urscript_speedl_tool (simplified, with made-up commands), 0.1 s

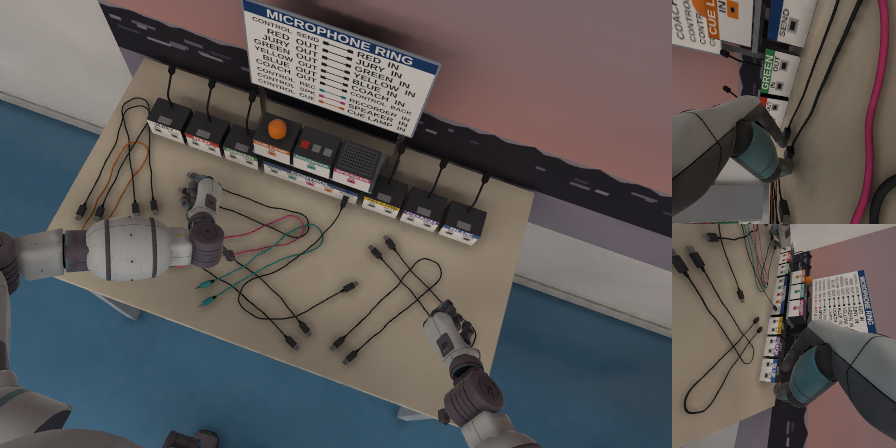R 361 1266 234, 53 70 47, -65 -1 76, 11, tips 21 36 153, 23 80 155, 9 54 93. L -290 1455 599, -61 69 40, -37 19 -91, 11, tips 21 -36 153, 23 -80 155, 8 -54 93. Base. Camera 1477, 7 94 34, 100 -7 0

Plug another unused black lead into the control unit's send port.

right: speedl(in_tool([0.000, 0.000, 0.000, 0.00, 0.00, 0.00]), a=5)
right: rq_move(231)
right: set_thumb([0.000, 0.000, 0.000])
right: set_index([0.000, 0.000, 0.000])
right: set_middle([0.000, 0.000, 0.000])
left: speedl(in_tool([0.021, 0.004, 0.016, 0.00, 0.00, 0.00]), a=5)
left: rq_move(228)
left: set_thumb([0.000, 0.000, 0.000])
left: set_index([0.000, 0.000, 0.000])
left: set_middle([0.000, 0.000, 0.000])
set_base([0.000, 0.000, 0.00])
